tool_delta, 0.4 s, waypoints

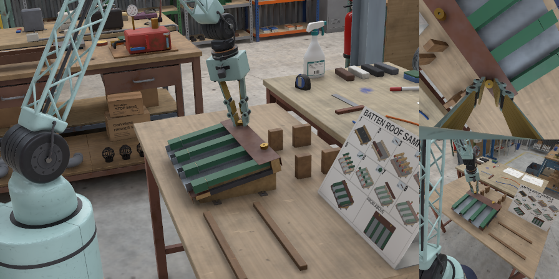R 69 677 1803, 17 98 5, -88 13 45, 25. Base. Camera 816, -2 38 92, 100 6 0

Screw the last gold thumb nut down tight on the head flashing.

R499499492500500500513 B500500500
